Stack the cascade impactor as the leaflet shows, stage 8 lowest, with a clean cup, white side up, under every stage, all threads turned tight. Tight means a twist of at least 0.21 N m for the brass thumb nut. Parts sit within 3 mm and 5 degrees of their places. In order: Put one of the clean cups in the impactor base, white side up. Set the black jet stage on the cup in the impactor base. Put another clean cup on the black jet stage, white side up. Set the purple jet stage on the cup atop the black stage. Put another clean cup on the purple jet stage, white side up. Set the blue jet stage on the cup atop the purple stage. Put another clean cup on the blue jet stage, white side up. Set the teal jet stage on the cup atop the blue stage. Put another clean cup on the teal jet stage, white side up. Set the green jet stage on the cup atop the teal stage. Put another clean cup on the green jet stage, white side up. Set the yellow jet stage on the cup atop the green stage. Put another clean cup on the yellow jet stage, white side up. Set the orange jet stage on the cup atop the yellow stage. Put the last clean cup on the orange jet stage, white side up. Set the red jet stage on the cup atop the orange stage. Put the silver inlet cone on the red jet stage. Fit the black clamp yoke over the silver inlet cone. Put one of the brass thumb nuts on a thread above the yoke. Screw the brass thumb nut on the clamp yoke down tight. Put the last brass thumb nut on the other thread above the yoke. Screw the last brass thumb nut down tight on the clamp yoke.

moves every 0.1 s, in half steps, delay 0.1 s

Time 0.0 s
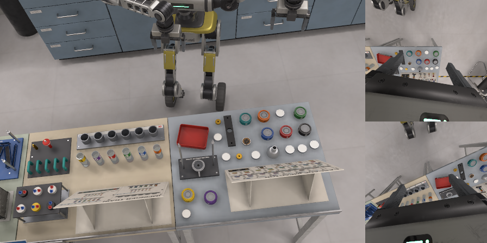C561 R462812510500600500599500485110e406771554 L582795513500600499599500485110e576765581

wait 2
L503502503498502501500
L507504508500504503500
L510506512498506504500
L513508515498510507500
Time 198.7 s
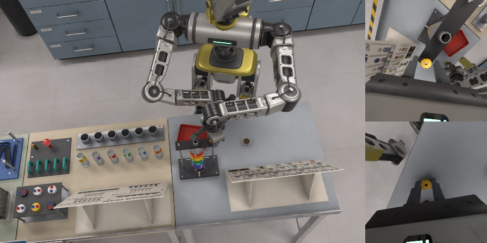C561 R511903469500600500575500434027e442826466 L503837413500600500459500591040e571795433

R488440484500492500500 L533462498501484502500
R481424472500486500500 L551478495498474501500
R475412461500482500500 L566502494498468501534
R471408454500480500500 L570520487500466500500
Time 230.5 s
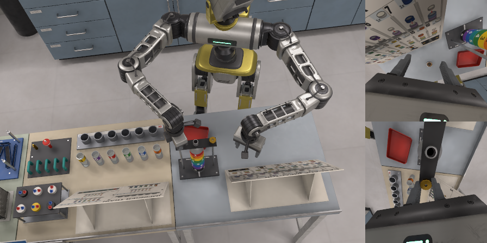C561 R468839410500600499542499409027e426790469 L537849405500600500414500552074e601802438

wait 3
R498500501502542499500
R498500501502586499500
R498500501501604502500e503492500
R498500501501604502500
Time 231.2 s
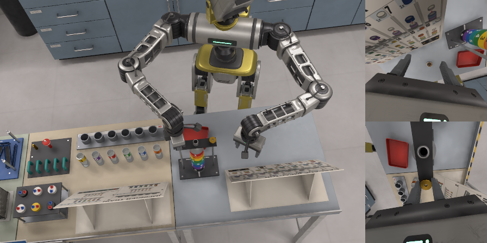C561 R468839410500600499503499400027e426789469 L537849405500600500414500552074e601802438

R498500501500604500500
R498500501500604500500
R498500501502604499500
R498500501500604500500e501488502
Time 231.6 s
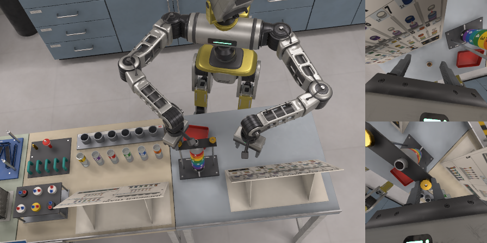C561 R468839410500600500433500426027e426788469 L537849405500600500414500552074e601802438

R497500500500604500500
R497500500500604500500
R497500500500606500500
R497500500500606500500
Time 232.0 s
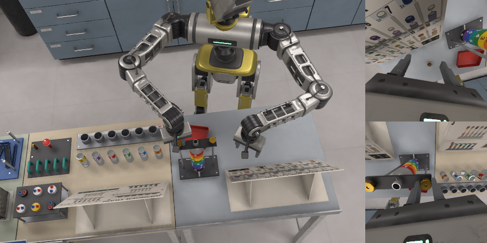C561 R469840410500600500400500493027e427786469 L537849405500600500414500552074e601802438

R497500500500604500500
R496500498500604500500
R496500498500604500500
R494500500500606500500
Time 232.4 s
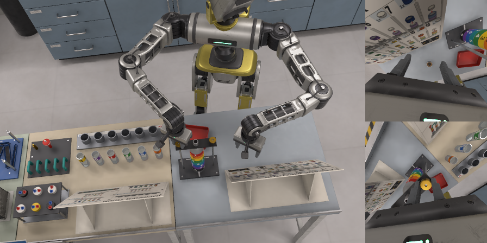C561 R469840410500600500423500564027e427785469 L537849405500600500414500552074e601802438

R494500500500606500500e500488503
R496500501500600500500
R498500501500564500500
hold
